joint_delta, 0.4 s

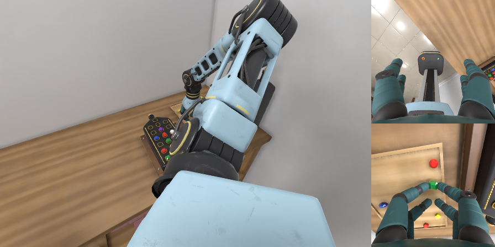R joints 31 129 -84 103 -58 41 107, 166 -635 50, 3 -5 -100, 81 59 0, 13, tips 19 -14 131, 19 15 130, -19 10 129, -19 -10 130. L joints 127 3 -99 68 -54 98 -26, 445 -38 347, 0 0 -100, 0 -100 0, 112, tips 19 66 131, 19 -66 131, -19 -66 131, -19 66 131. Torso joints 601. Base. Head -77 44. Camera 70 -83 564, 15 -70 -70, -98 -22 0

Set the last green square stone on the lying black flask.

R451529664586463562607487t500502499i500496499m500500500r500500500 L500498500497500501499500 B500500500 E501500
